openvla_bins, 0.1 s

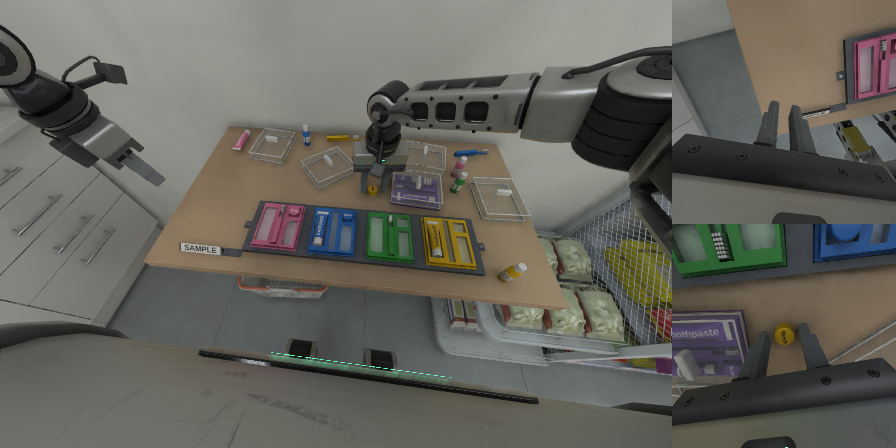R 93 -92 564, 0 55 83, -100 1 -1, 37. L -337 -88 409, 9 42 90, 85 44 -29, 14. Base. Head 7 56. Camera 429, 0 -55 -83

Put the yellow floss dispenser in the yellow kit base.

128 128 128 128 128 128 48 128 128 128 128 128 128 33 128 128 128 128 128
